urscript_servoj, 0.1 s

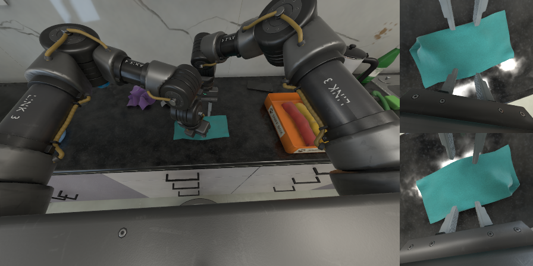R joints 107 -6 -134 66 -56 50 -9, 554 -46 45, -30 4 -95, 11 99 1, 40. L joints 97 2 -100 116 -76 -15 172, 443 -14 44, 26 -16 -95, -51 -86 0, 39. Torso joints 687. Base. Head -3 56. Camera 121 -4 521, 56 -3 -83, -5 -100 0
servoj([1.8600, -0.1083, -2.3306, 1.1451, -0.9775, 0.8769, -0.1626]) # right
rq_move(163) # right
servoj([1.6978, 0.0416, -1.7435, 2.0250, -1.3201, -0.2669, 3.0092]) # left
rq_move(164) # left
set_torso([0.687])
set_base([0.000, 0.000, 0.0000])
set_head([-0.0537, 0.9790])

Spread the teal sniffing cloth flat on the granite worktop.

servoj([1.8291, -0.1545, -2.3017, 1.0986, -1.0554, 0.8502, -0.2753]) # right
servoj([1.6120, 0.0077, -1.6655, 1.9605, -1.4312, -0.2966, 3.0124]) # left
set_torso([0.688])
